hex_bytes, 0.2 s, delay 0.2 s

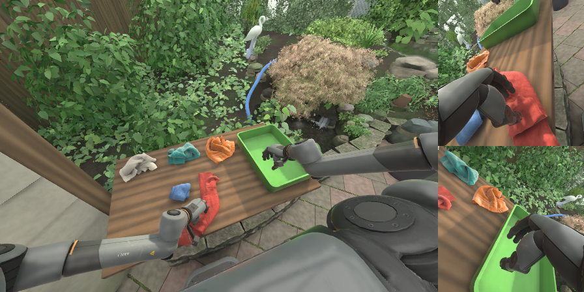R 246 572 421, 0 100 0, -33 0 94, 45, tips 16 16 124, 26 77 125, 6 78 125, -15 78 121. L -85 707 220, -1 100 1, -51 1 -86, 42, tips 17 -17 124, 26 -76 125, 6 -76 125, -15 -77 121. Base. Camera 746, 0 73 68, 100 0 0

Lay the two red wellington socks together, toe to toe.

80080080080080080087D80080080080080080080080080080080080080081185D82280A7FF8FF800800800800800800800800800800800800800800800
